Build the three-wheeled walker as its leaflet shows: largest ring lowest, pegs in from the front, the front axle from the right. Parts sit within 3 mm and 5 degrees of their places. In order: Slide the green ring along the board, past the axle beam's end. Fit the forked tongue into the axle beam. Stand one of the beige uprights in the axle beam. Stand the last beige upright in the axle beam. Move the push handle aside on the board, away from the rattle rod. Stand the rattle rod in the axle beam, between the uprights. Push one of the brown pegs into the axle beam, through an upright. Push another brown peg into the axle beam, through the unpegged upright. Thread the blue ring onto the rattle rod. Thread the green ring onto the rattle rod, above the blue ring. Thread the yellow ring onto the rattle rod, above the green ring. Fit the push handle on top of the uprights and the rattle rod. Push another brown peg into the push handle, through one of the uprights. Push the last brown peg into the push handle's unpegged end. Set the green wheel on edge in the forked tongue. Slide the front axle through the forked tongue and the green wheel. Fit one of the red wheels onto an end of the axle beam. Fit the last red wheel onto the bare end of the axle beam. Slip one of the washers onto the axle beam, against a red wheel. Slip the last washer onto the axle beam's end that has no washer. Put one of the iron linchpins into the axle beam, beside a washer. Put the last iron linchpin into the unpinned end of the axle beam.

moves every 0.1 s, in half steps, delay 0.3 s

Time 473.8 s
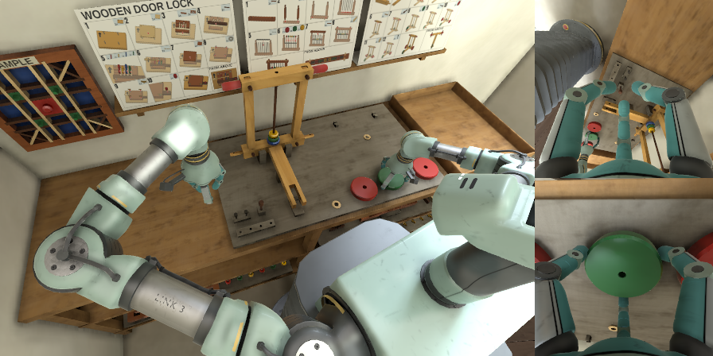C556 R637737409507599508402505521104t500438647i552529647m449529647e679654356 L465657342500600500404500529027t500522646i519489646m481489646e433606278

R422440446471506518500
R403452431463508524500
R391462422459510526500
R389470418460510528500
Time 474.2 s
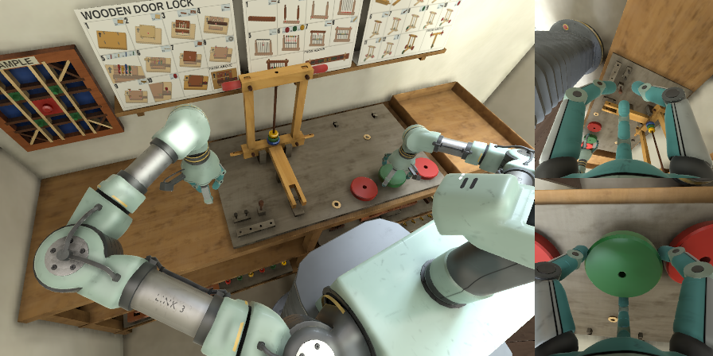C556 R632727405504600503402503522104t500438647i552529647m449529647e680649357 L465657342500600500404500529027t500522646i519489646m481489646e433606278

R388476417460512530500
R393482416460512532500
R393486416460512532500
R396492419463514533500
